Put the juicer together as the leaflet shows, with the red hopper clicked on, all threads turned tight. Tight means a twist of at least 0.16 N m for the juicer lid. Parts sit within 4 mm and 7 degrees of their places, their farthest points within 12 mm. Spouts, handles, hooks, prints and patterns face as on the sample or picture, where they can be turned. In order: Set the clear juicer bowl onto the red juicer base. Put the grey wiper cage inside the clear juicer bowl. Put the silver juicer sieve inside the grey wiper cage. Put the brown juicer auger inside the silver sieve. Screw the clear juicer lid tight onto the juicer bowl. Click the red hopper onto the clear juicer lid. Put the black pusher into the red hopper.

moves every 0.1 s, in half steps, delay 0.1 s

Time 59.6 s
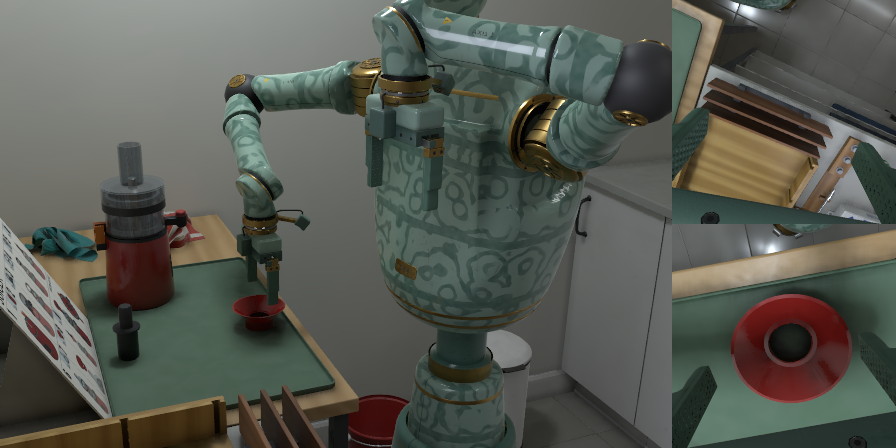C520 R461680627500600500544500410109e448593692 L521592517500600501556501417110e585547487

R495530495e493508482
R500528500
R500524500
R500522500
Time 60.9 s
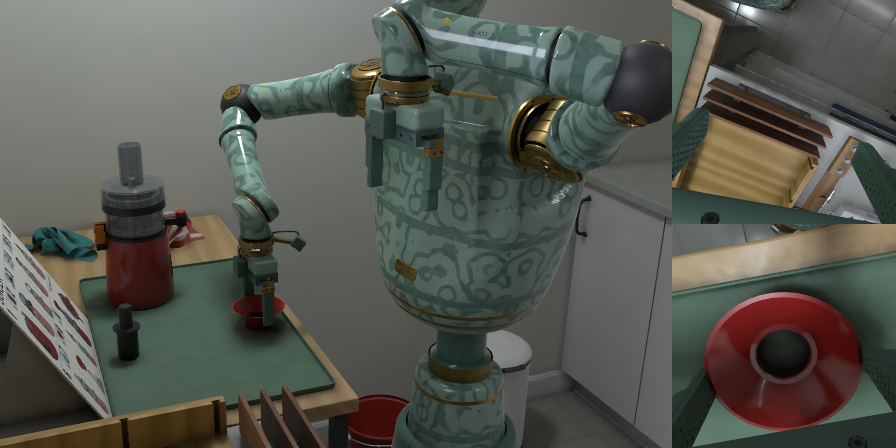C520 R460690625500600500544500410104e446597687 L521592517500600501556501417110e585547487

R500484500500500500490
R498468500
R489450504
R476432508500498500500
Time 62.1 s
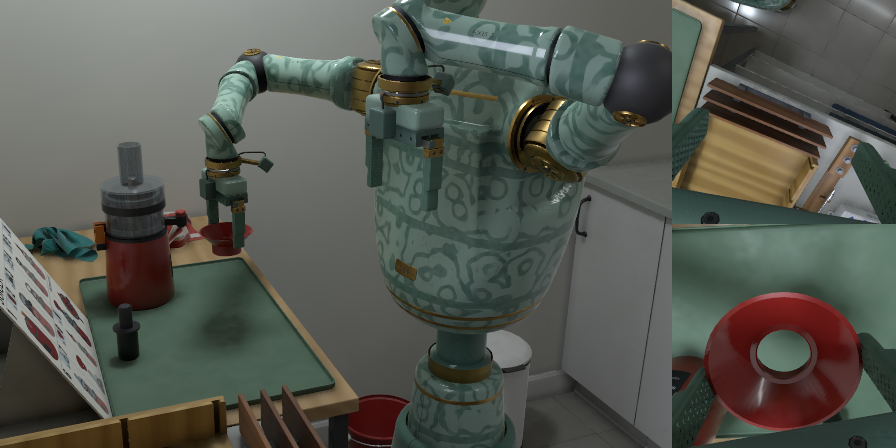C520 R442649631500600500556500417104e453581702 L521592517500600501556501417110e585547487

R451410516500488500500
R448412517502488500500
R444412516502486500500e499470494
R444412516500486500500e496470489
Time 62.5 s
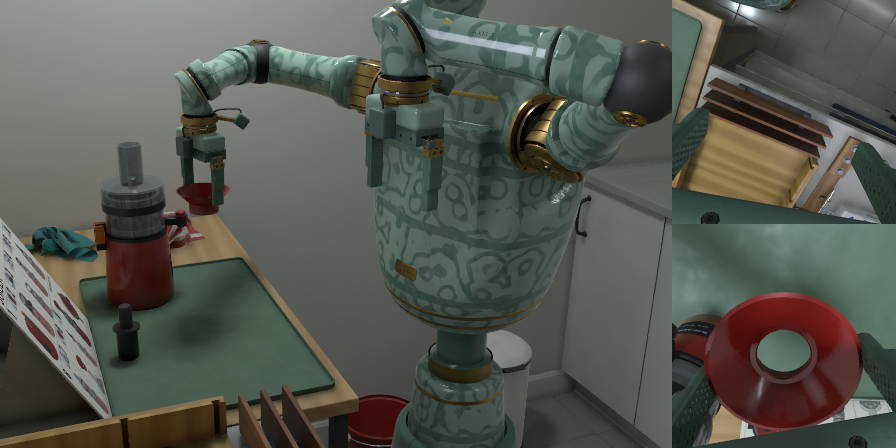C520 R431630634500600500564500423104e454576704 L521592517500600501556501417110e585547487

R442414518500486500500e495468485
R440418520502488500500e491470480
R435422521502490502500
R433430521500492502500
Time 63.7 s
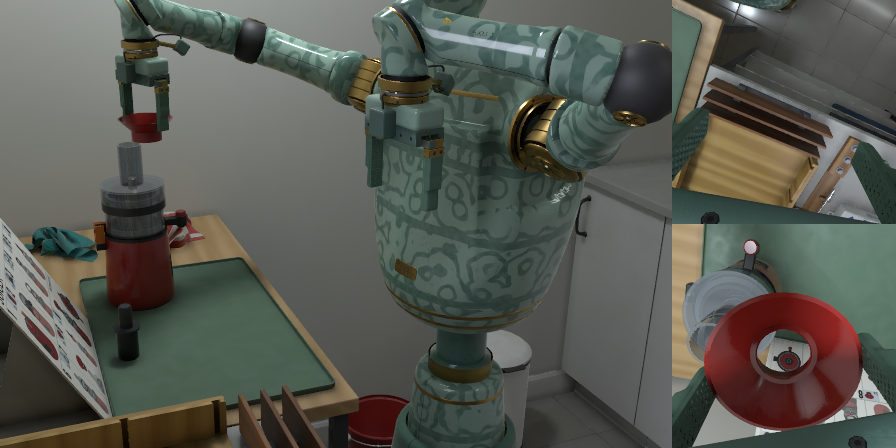C520 R405599642500600500574500433104e451564695 L521592517500600501556501417110e585547487

R455504547
R454506551
R462514544
R470522531
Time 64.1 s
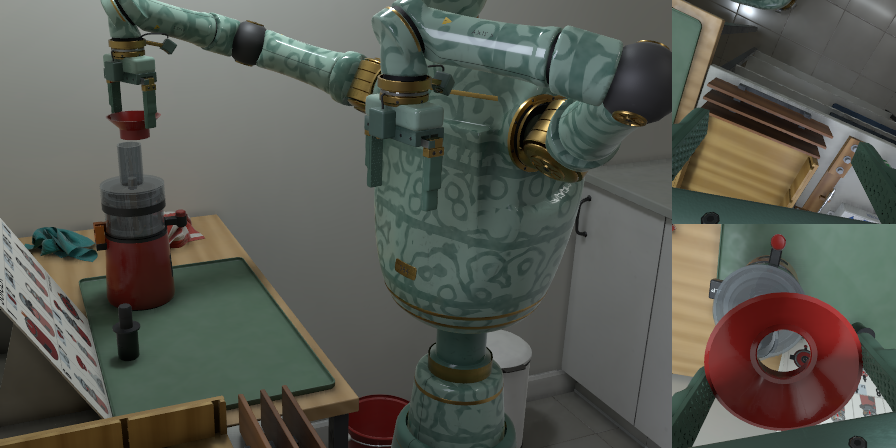C520 R396600651501600500574499433104e450566695 L521592517500600501556501417110e585547487

R485528516
R495530505
R500530500
R502530502
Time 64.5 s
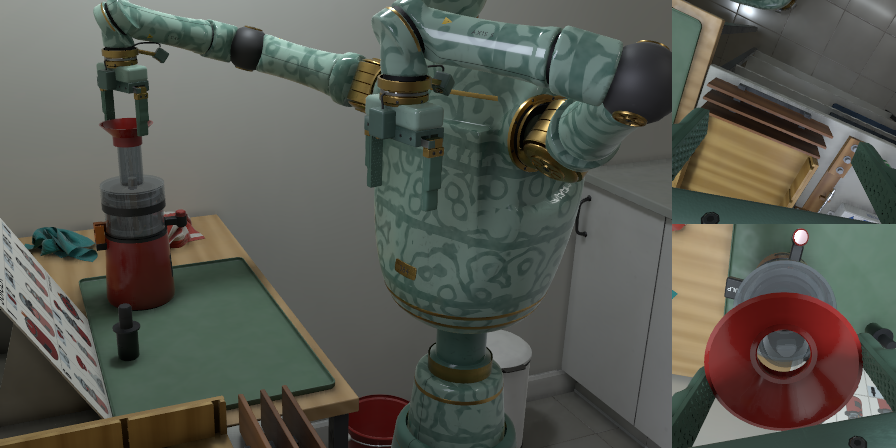C520 R392605655500600500574500433104e450569695 L521592517500600501556501417110e585547487

R500520502
hold
hold
hold
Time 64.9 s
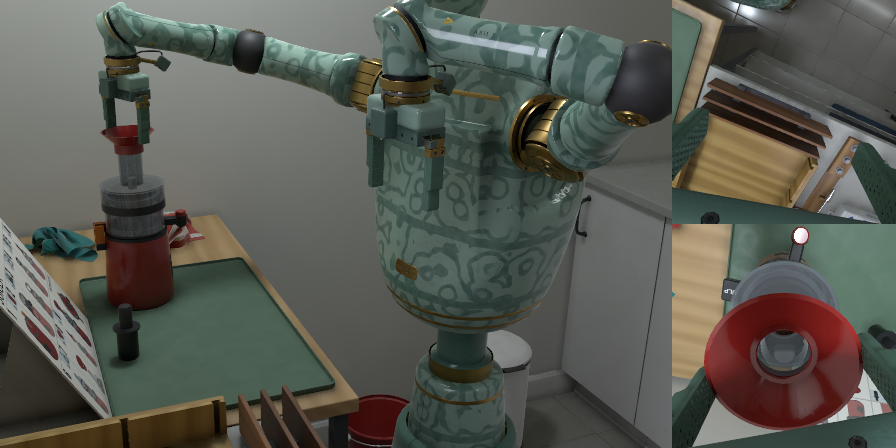C520 R392609655499600500574501433104e450570696 L521592517500600501556501417110e585547487

R498514500
R500520500
R498526502
R498532502
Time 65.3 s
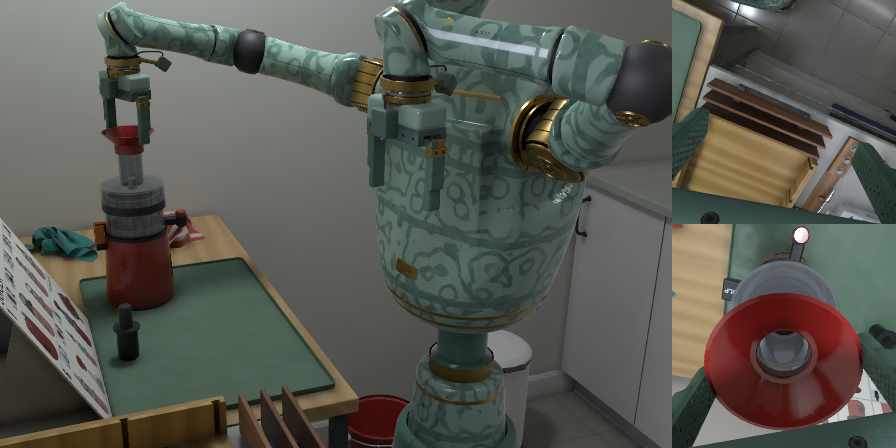C520 R392609655499600500574501433104e450570696 L521592517500600501556501417110e585547487

R498532502
hold
R498522502
R498514502
R498506502
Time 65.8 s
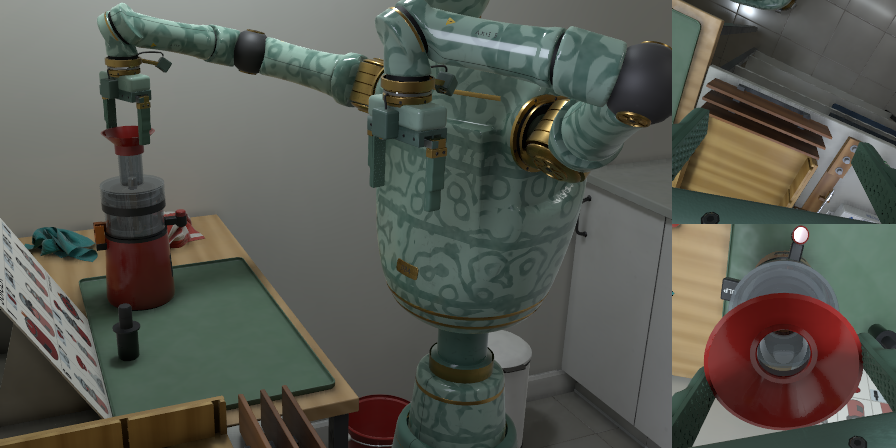C520 R392609655499600500574501433104e450571696 L521592517500600501556501417110e585547487

R498498502
hold
R500498500
hold
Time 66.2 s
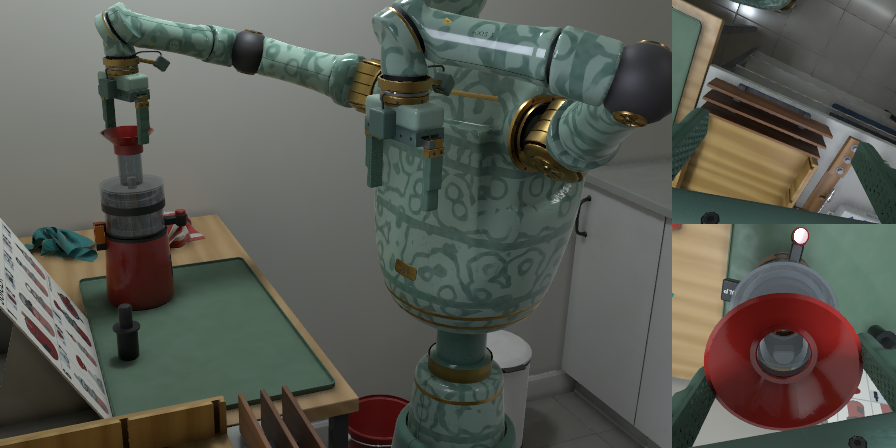C520 R392609655500600500574500433104e450570696 L521592517501600501556501417110e585547487

hold
R500498500500500500510
hold
hold
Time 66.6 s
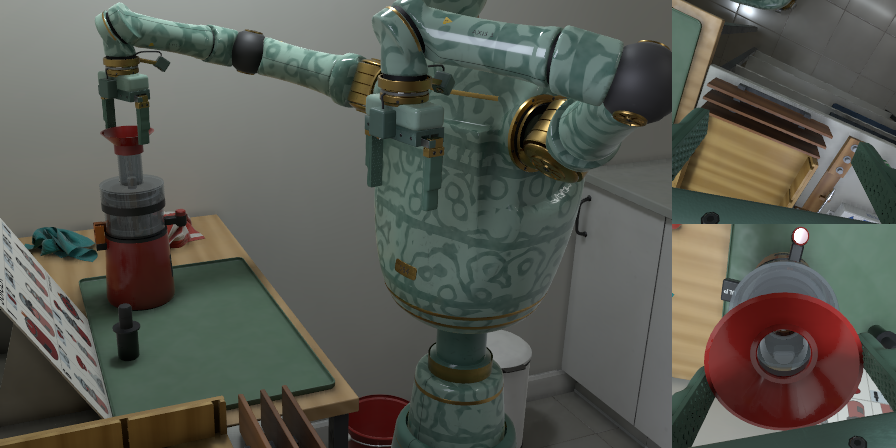C520 R392609655500600500574500433110e450570696 L521592517500600501556501417110e585547487

hold
R502496500
R502478500
R500458498
R502454486
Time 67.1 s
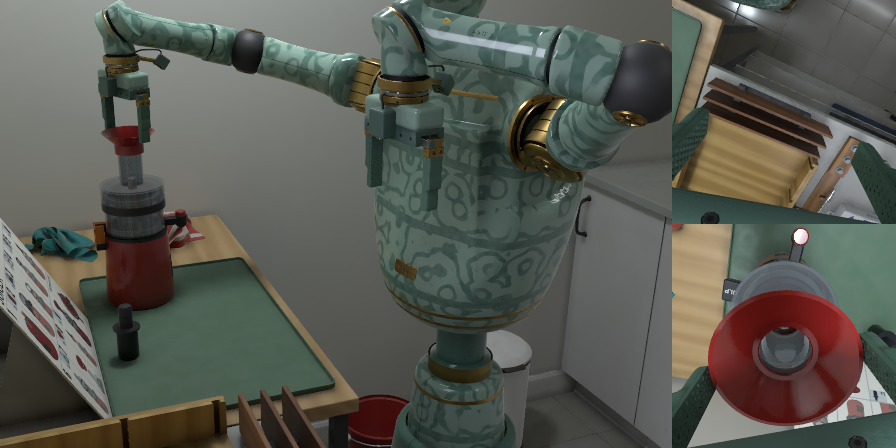C520 R392607655500600500574500433110e450570696 L521592517500600501556501417110e585547487

R505460470
R511470441
R513484415500502500460
R515504403500502500460
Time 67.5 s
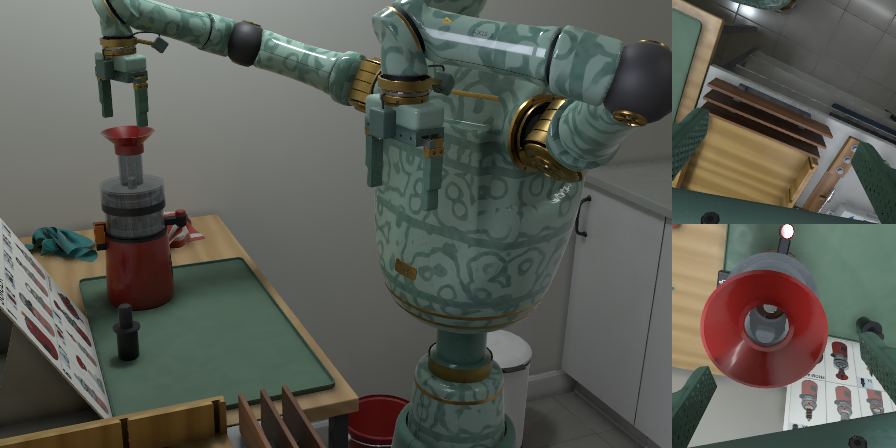C520 R393598648500600500574500433110e448565691 L521592517500600501556501417110e585547487

R516524401500502500460
R515542407500504500473
R511556415
R510568423498502500500
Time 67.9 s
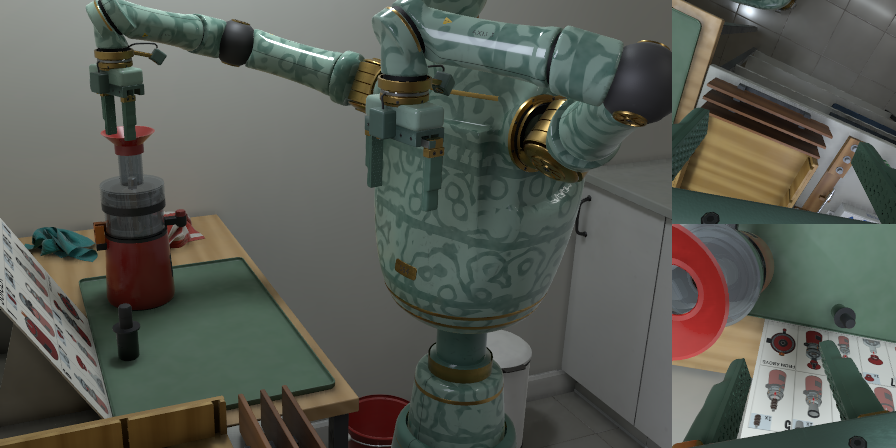C520 R396603627500600501573501431050e444564680 L521592517500600501556501417110e585547487

R511576429498502500500
R509582437500502500500
R508584443500504502500
R508588446
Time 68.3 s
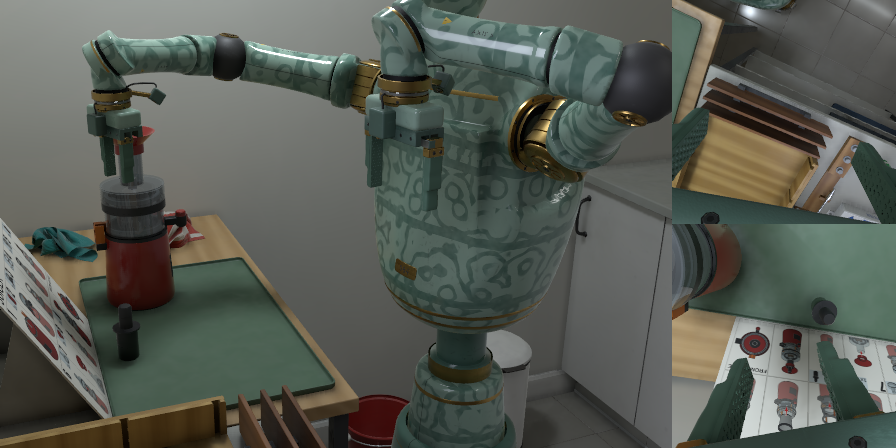C520 R398619612500600501572500430050e441570670 L521592517500600501556501417110e585547487

R506592452498502500500
R505596458498502500500e494538464
R505598462500502502500
R504596464500502502500
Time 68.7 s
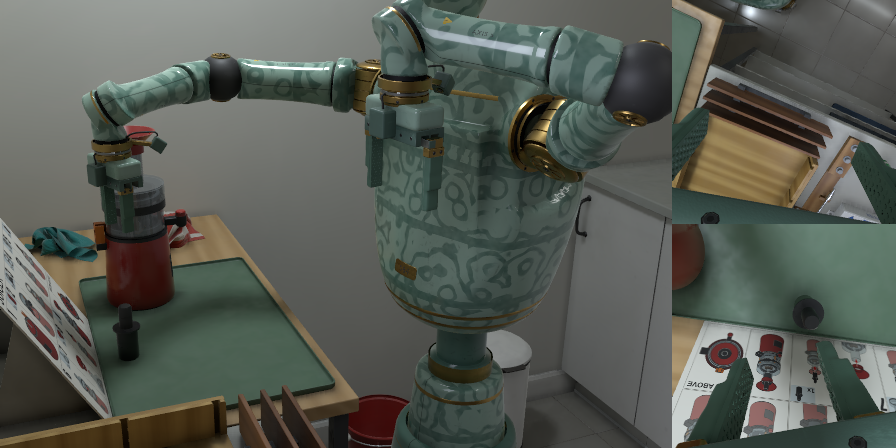C520 R400639601501600500570500429050e439579662 L521592517500600501556501417110e585547487

R504594468
R502578478
R500558486
R501530494500502502500
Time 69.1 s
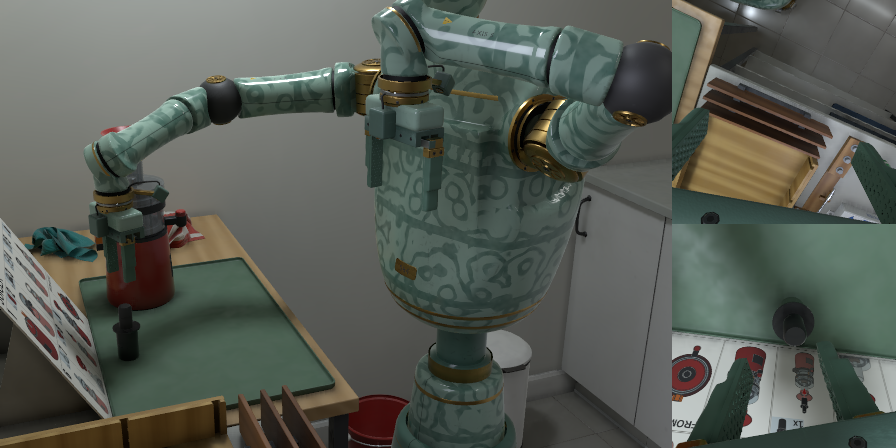C520 R402659593501600500570500428050e439589654 L521592517500600501556501417110e585547487

hold
hold
hold
hold
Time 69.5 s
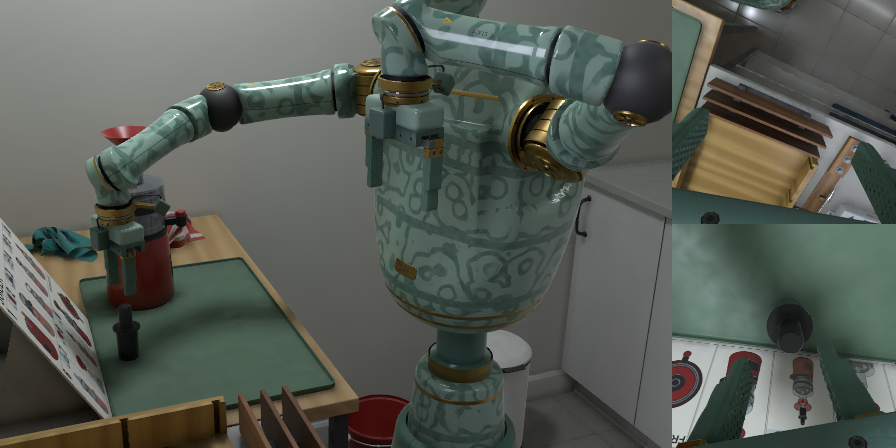C520 R402663593500600500569500428050e440591652 L521592517500600501556501417110e585547487

hold
R503512496
R507528493
R507536495
R502538498
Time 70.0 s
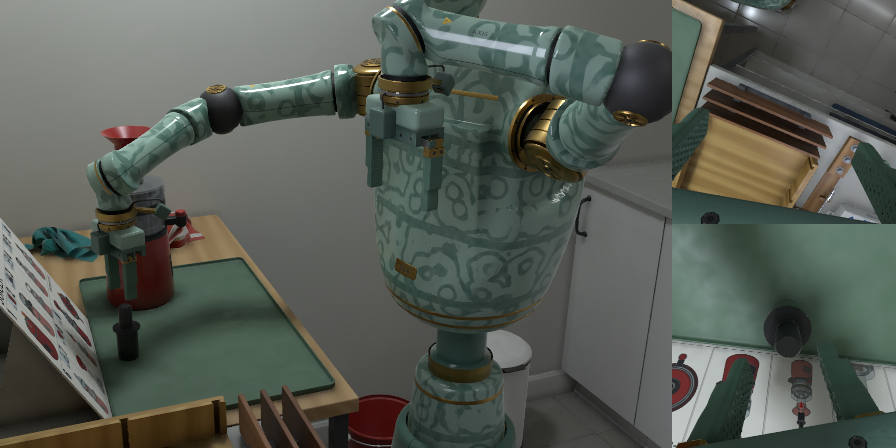C520 R402665592500600500569500428050e440592652 L521592517500600501556501417110e585547487

R500538500
R500536500
R500530500
R500524500
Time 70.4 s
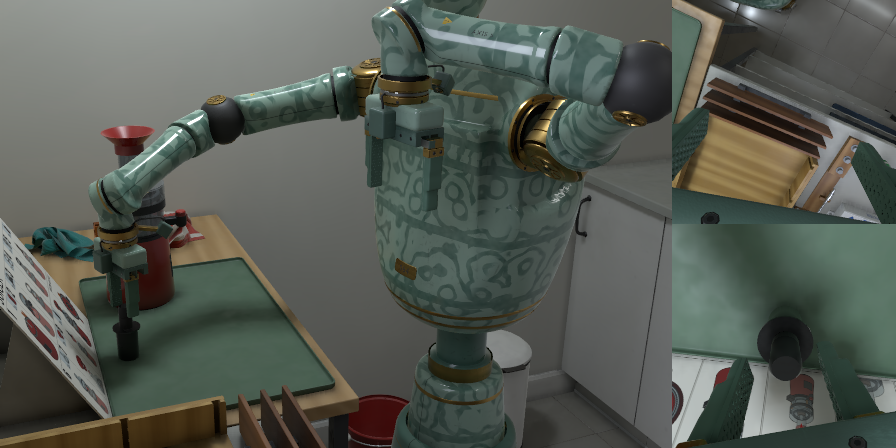C520 R402674592500600500569500428050e441597649 L521592517500600501556501417110e585547487

R500512500
hold
hold
R502500502500500500460
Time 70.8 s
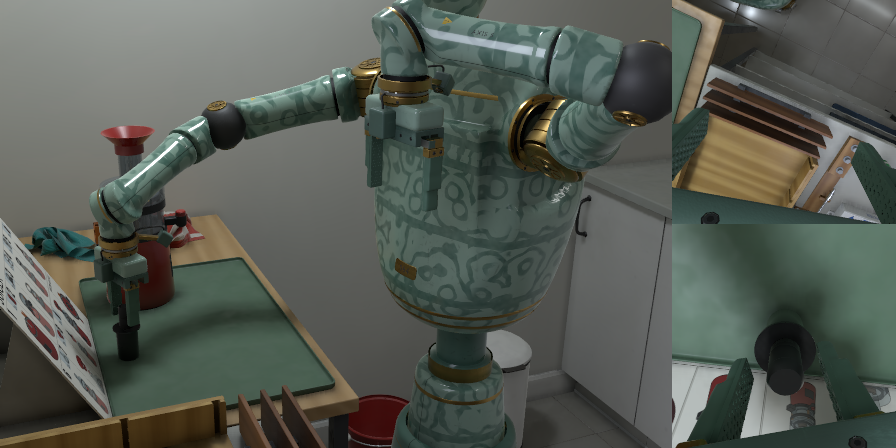C520 R403678591500600500569500428050e441599648 L521592517500600501556501417110e585547487

R500500502500500500460
R500498500500500500460
R502498500500500500490
R502494500500500500490
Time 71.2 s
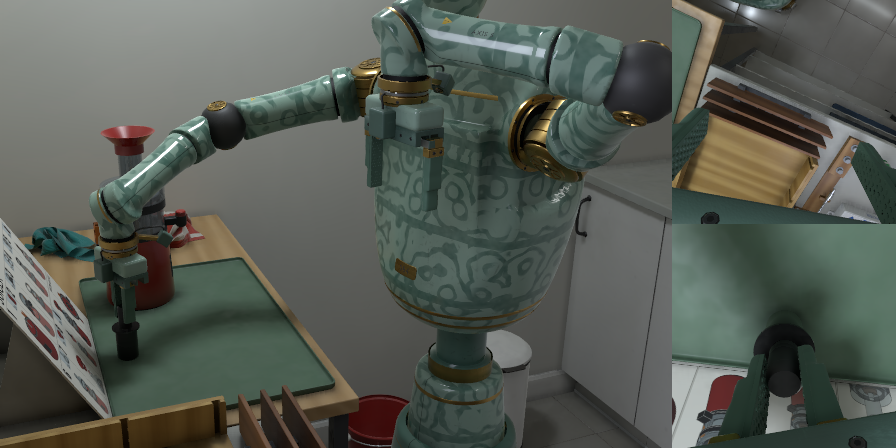C520 R403678592500600500569500428023e441599649 L521592517500600501556501417110e585547487

R500472502500500500490
R500446502
R500420510
R501402518e490444535
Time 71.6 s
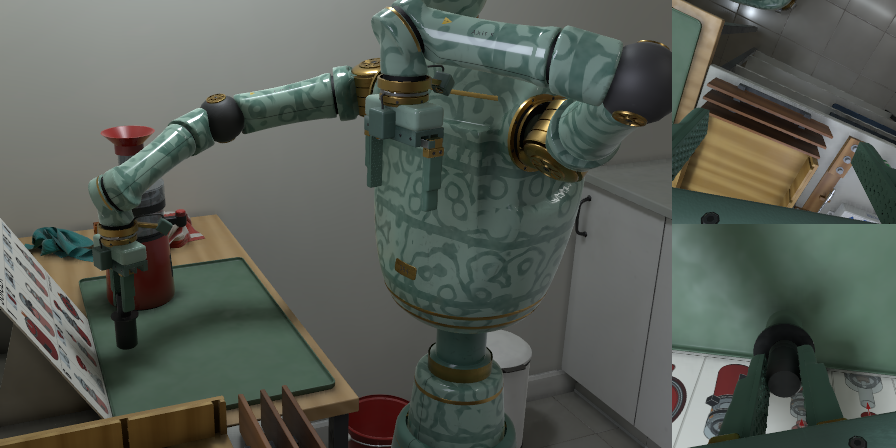C520 R402670592500600500569500428022e441596650 L521592517501600501556501417110e585547487

R500394524e492438535
R497394528
R497396530
R496398532
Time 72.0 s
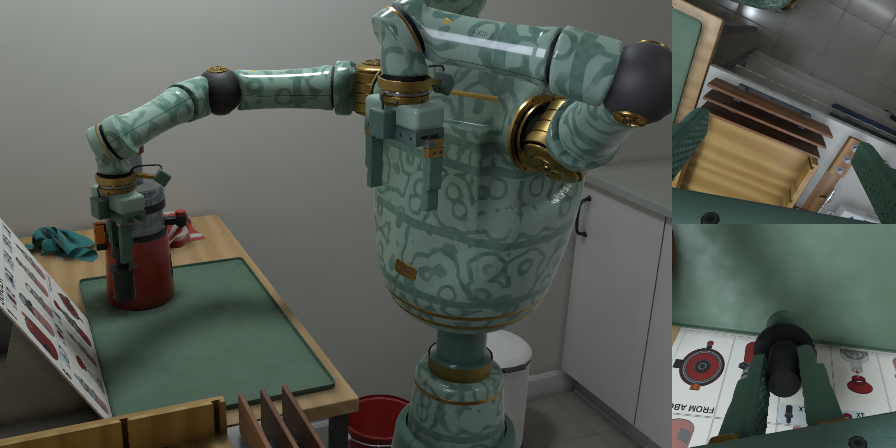C520 R402647597499600500569500428022e439584658 L521592517500600501556501417110e585547487

R496398536
R495398538
R497398542
R496400544500500498500
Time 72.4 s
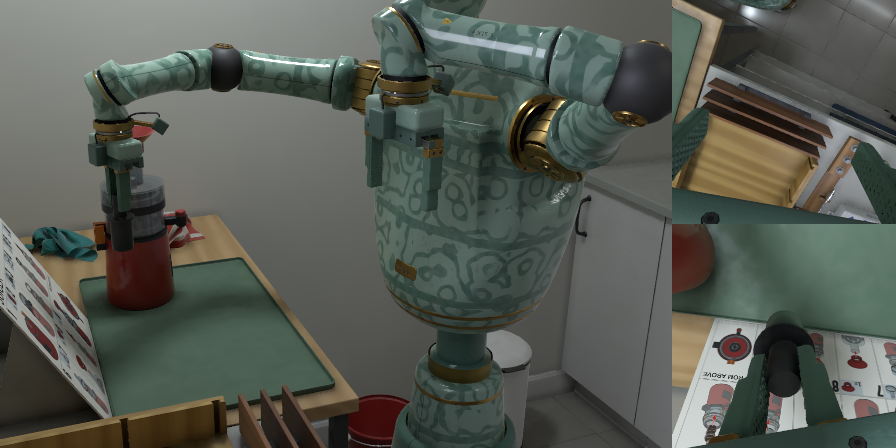C520 R400625605499600500569500428022e440574665 L521592517501600501556501417110e585547487

R494404548
R493404550
R492406555500500500500
R491410559
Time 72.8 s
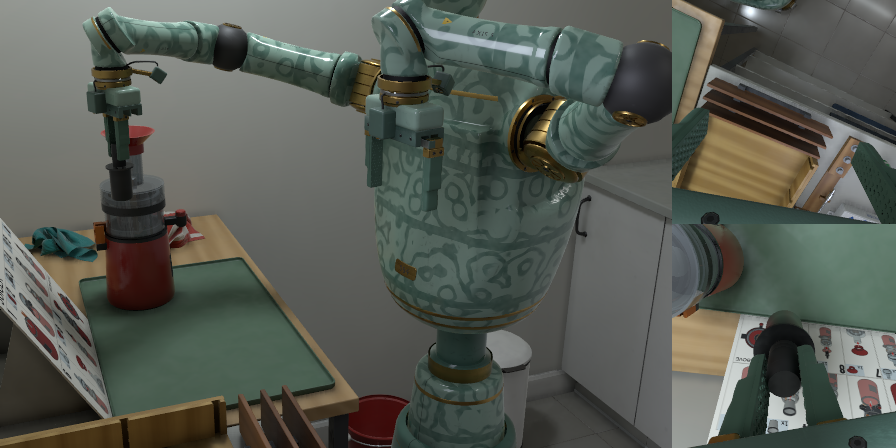C520 R399605615500600500569500428022e442564671 L521592517501600501556501417110e585547487

R490416565
R489422573
R490430581
R488444589
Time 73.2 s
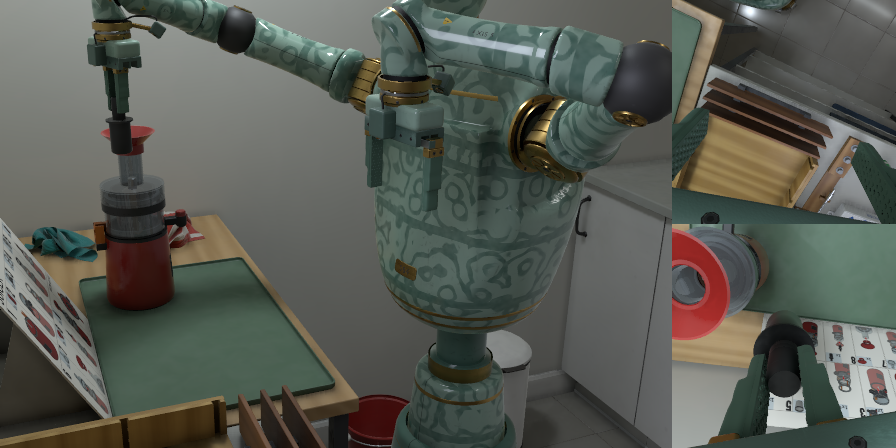C520 R396587630500600500569500428022e446556677 L521592517500600501556501417110e585547487

R485466597500500500500
R485486597e519494542
R488502581e516500537
R492512557
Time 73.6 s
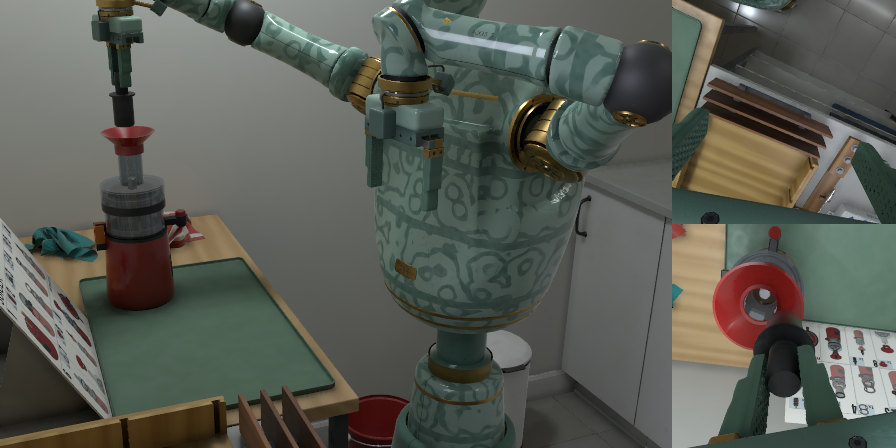C520 R393581650500600500569500428022e450554685 L521592517500600501556501417110e585547487

R497510530
hold
hold
hold
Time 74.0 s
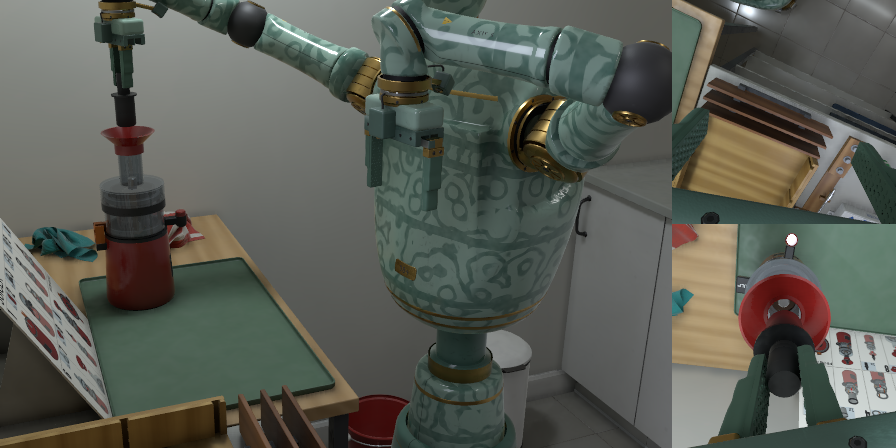C520 R392582656500600500569500428022e451555689 L521592517500600501556501417110e585547487

R500500500
hold
R502512500
R504532503
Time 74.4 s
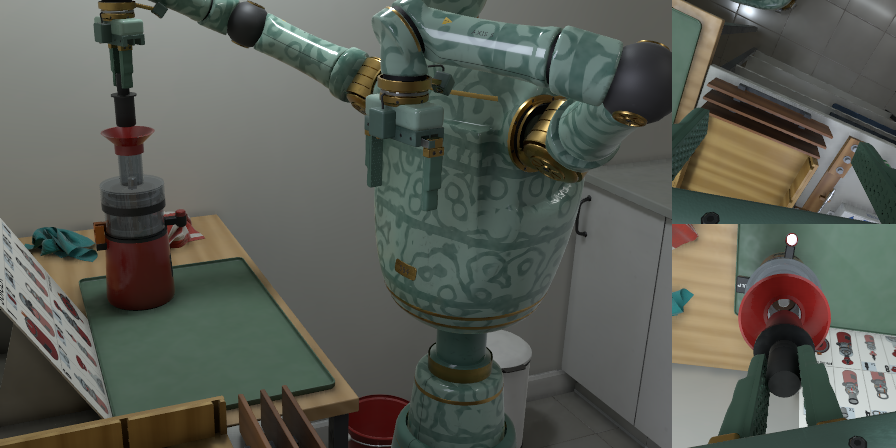C520 R392583656500600500569500428022e451555689 L521592517500600501556501417110e585547487

R504542503
R502540502
R500538500
R500546500
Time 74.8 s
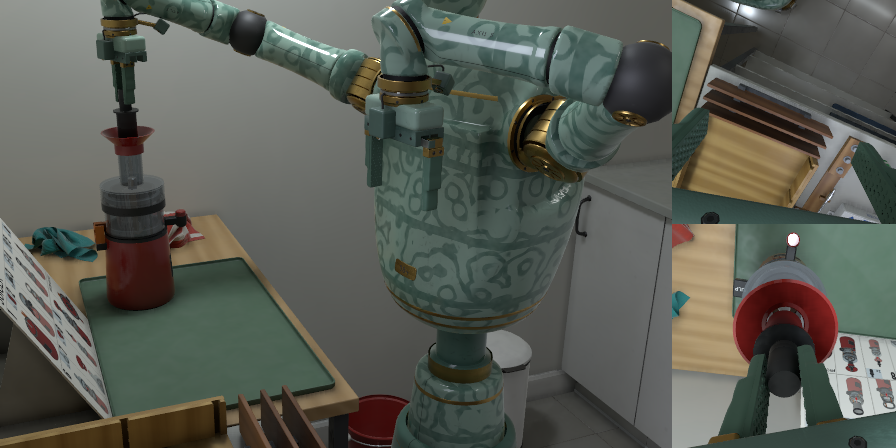C520 R392592656500600500569500428022e451560692 L521592517500600501556501417110e585547487

R502552500
R502556500
R500550500
R500538500
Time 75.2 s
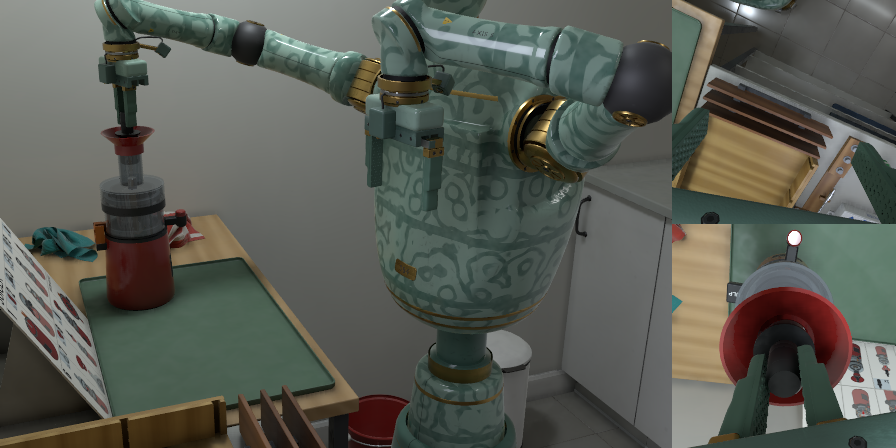C520 R392603656500600500569500428022e451566695 L521592517500600501556501417110e585547487

R502524500
hold
R500510502
hold
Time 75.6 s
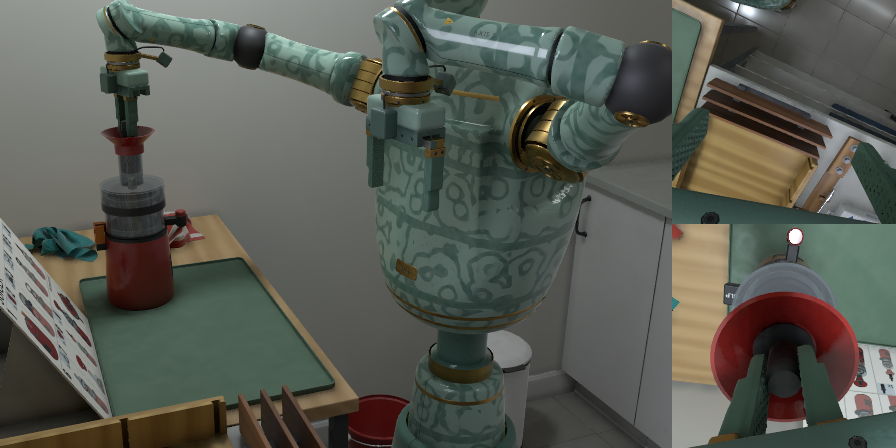C520 R392606656499600500569501428022e451568696 L521592517500600501556501417110e585547487

hold
R500510502498500498520
hold
hold
hold
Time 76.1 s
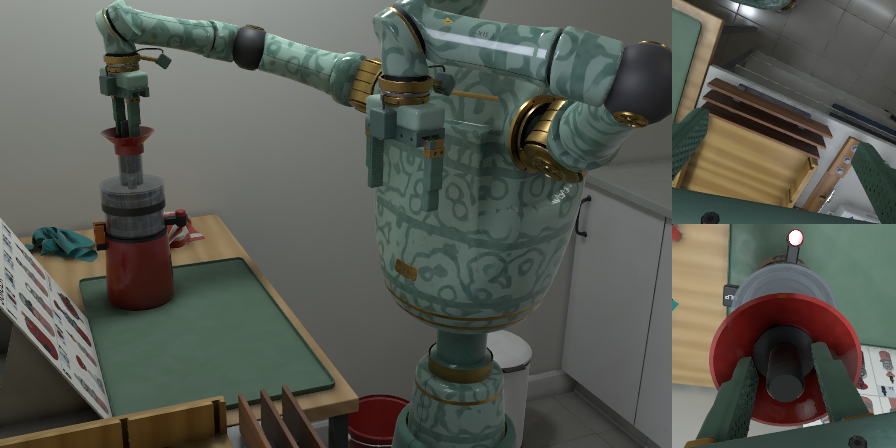C520 R392608656500600501569500428042e451568696 L521592517500600501556501417110e585547487

R502484498
R502464498
R502450500
R502444502
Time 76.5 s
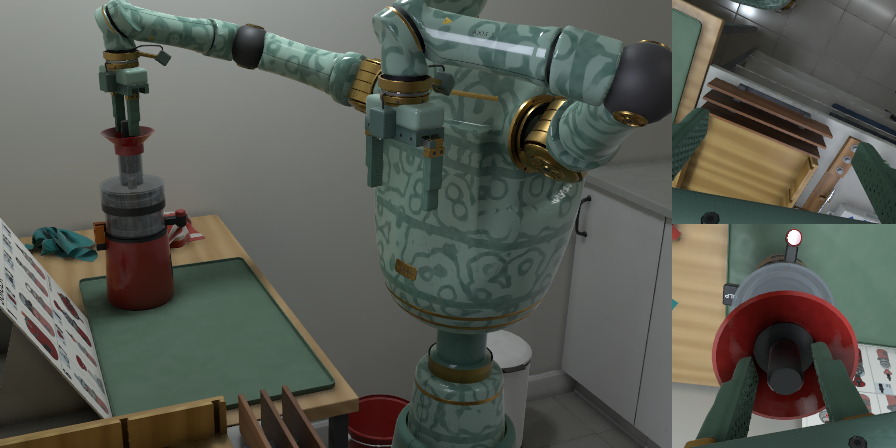C520 R392604656500600500569500428042e451567696 L521592517500600501556501417110e585547487

R514444500
R535450500
R559464500
R583480501
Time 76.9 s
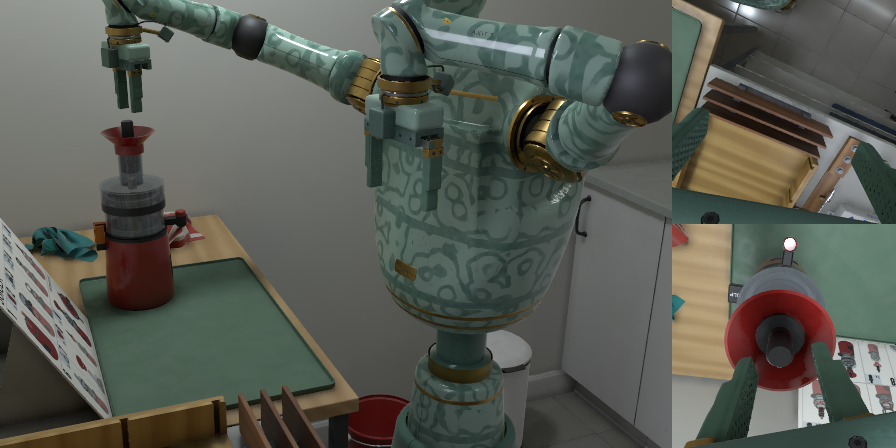C520 R395593656500600500569500428042e452562696 L521592517501600501556501417110e585547487

R597496501
R602508500
R589516500
R569516500
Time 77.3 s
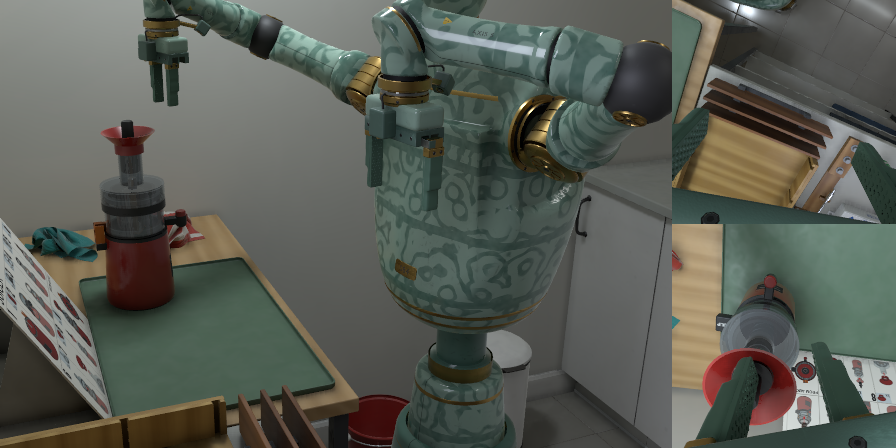C520 R415591656499600500569501428042e459564707 L521592517501600501556501417110e585547487

R543510499
R518504499
R506502499
hold
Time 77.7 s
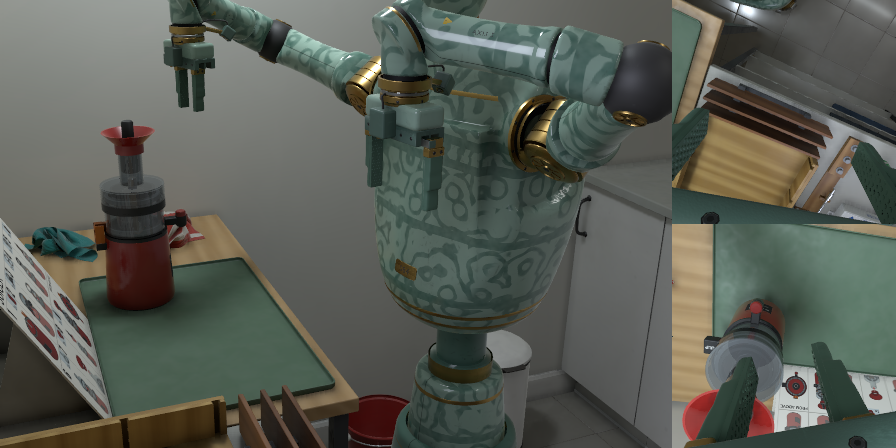C520 R425593656499600500569500428042e463567712 L521592517500600501556501417110e585547487

R500500500
hold
hold
hold
